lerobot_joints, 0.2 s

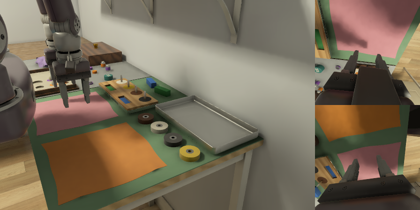R joints -51 22 32 107 1 19 -37, 267 73 78, 0 1 -100, -100 4 0, 53. L joints 21 -3 57 114 0 12 -113, 275 272 75, -1 0 -100, -100 4 1, 53. Torso joints 691. Base. Camera 116 -667 398, 46 78 -43, 86 -51 -1
{"right_j1.pos": -51.4, "right_j2.pos": 22.0, "right_j3.pos": 32.1, "right_j4.pos": 106.5, "right_j5.pos": 1.0, "right_j6.pos": 18.8, "right_j7.pos": -37.3, "right_grip.pos": 56, "left_j1.pos": 21.1, "left_j2.pos": -2.5, "left_j3.pos": 56.8, "left_j4.pos": 114.1, "left_j5.pos": -0.2, "left_j6.pos": 12.0, "left_j7.pos": -113.4, "left_grip.pos": 57, "t1.pos": 690.7, "forward.pos": 0.0, "left.pos": 0.0, "turn_left.pos": 0.0}

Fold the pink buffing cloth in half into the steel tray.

{"right_j1.pos": -51.4, "right_j2.pos": 21.4, "right_j3.pos": 31.8, "right_j4.pos": 106.9, "right_j5.pos": 1.0, "right_j6.pos": 19.4, "right_j7.pos": -37.2, "right_grip.pos": 56, "left_j1.pos": 21.2, "left_j2.pos": -3.6, "left_j3.pos": 56.3, "left_j4.pos": 114.6, "left_j5.pos": -0.2, "left_j6.pos": 13.0, "left_j7.pos": -113.5, "left_grip.pos": 57, "t1.pos": 665.2, "forward.pos": 0.0, "left.pos": 0.0, "turn_left.pos": 0.0}
